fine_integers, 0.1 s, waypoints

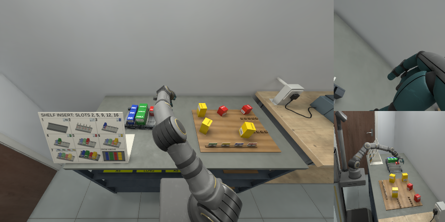R 644 113 132, 8 -22 -97, 94 -31 15, 37, tips 13 5 104, 12 73 105, 5 37 62. Base. Head 0 46. Camera 21 160 682, 70 0 -72, 0 -100 0
64378,11251,13190,23744,16854,-981,3746,1259,497,10439,1235,7316,10524,545,3689,6225,0,0,0,-2,8008

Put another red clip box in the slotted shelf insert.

64553,3603,14043,25189,15174,-839,3831,1259,537,10438,1238,7337,10523,547,3672,6172,63,30,3,-128,7965
